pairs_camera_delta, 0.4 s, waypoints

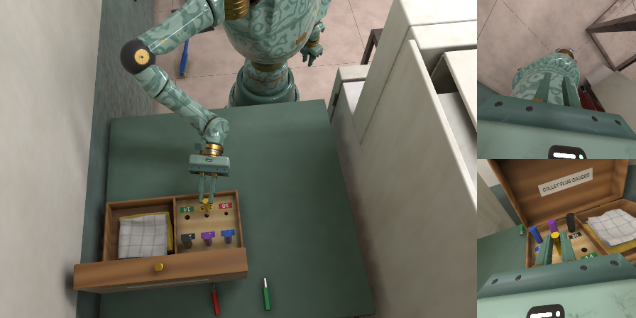R -90 112 1223, -9 97 -25, -100 -7 7, 17. L 314 -443 1998, 2 49 87, 63 67 -39, 24. Base. Camera 2086, -2 -50 -87

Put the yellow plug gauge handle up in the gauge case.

R: position x=-4 y=+8 z=+2 rotation rx=+0.6 ry=-0.3 rz=+0.2 grip=-17 | L: position x=+0 y=+0 z=+0 rotation rx=-0.1 ry=+0.1 rz=+0.0 | base forward=+0 left=+0 turn_left=+0.0
